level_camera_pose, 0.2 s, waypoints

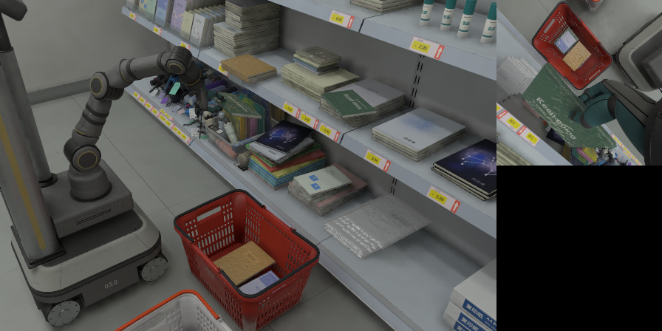R -84 652 1329, 75 37 55, -30 93 -22, 5, tips 14 33 103, 18 51 104, 4 50 105. Base. Camera 1378, 0 56 83, 100 0 0
R479663582575537555470593478005t500500500i500500500m500500500 B500500500

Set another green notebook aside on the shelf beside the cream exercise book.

R479663582576537554470593479000t500518492i499491497m500493497 B504546497
